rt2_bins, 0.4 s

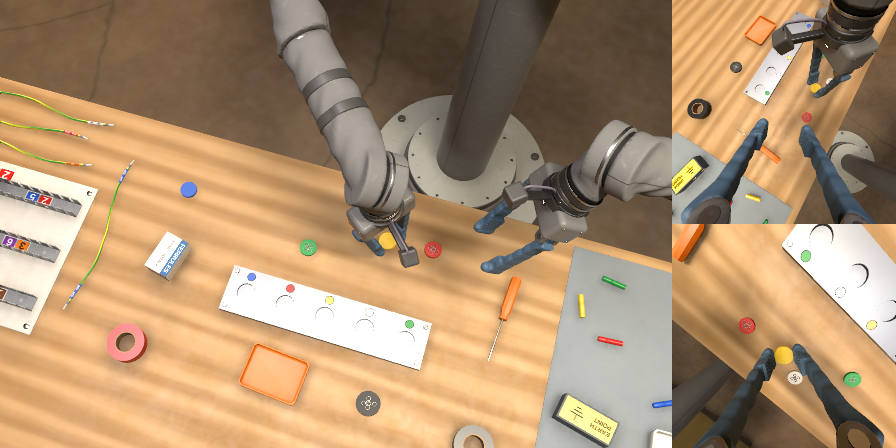R 573 52 49, -8 9 -99, 92 -37 -11, 28. L 539 205 175, 36 -32 -88, -79 -61 -11, 50. Camera 945 208 1147, -29 -21 -93, -55 83 -1

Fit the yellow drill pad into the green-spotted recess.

0 146 151 139 150 156 85 203 140 117 116 128 128 128 153
